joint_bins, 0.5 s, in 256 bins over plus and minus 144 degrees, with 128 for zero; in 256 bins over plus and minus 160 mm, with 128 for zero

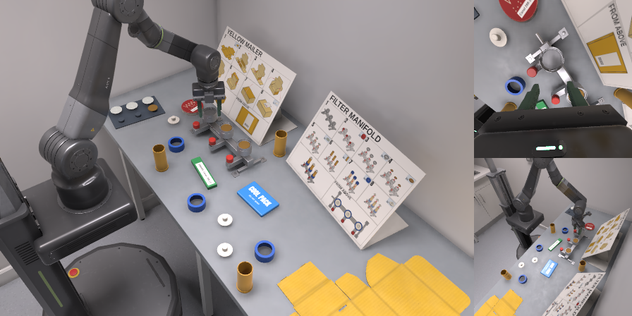R joints -15 43 86 0 50 -46, 566 68 125, 0 0 -100, 87 -49 0, 56. Torso joints 490. Base. Camera -38 -951 1087, 41 57 -71, 82 -58 0

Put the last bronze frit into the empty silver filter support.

117 128 131 128 125 140 129 128 128 128 128
